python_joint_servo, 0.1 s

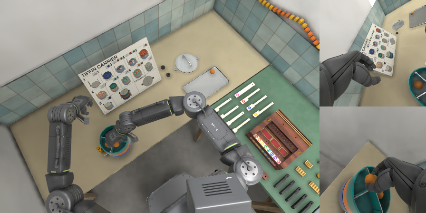R joints 85 10 -100 80 99 -43 -20, 493 127 972, 0 0 -100, 8 100 0, 15, tips 13 20 104, 13 57 105, 6 37 53, -9 36 47, -19 35 43. L joints 85 33 -67 70 86 -71 -11, 653 141 1132, 0 0 -100, -70 71 0, 24, tips 13 -21 104, 17 -57 105, 4 -58 105, -10 -58 102, -23 -60 92. Torso joints 781. Base. Camera 185 76 2026, 31 -21 -93, -57 -82 0
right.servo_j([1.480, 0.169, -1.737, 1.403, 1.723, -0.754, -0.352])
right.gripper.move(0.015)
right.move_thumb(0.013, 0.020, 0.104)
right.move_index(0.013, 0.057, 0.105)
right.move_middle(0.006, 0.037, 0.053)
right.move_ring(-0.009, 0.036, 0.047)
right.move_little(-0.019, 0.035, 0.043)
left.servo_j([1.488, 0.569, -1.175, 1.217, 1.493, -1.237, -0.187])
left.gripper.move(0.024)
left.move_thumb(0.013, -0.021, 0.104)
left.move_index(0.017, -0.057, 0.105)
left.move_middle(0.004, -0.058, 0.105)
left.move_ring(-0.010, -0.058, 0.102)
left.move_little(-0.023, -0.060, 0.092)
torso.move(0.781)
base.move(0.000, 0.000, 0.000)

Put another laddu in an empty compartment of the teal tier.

right.servo_j([1.480, 0.174, -1.738, 1.408, 1.721, -0.752, -0.351])
right.gripper.move(0.000)
right.move_thumb(0.014, 0.028, 0.103)
right.move_index(0.014, 0.049, 0.104)
right.move_middle(0.006, 0.038, 0.053)
right.move_little(-0.018, 0.035, 0.043)
left.move_little(-0.023, -0.059, 0.092)
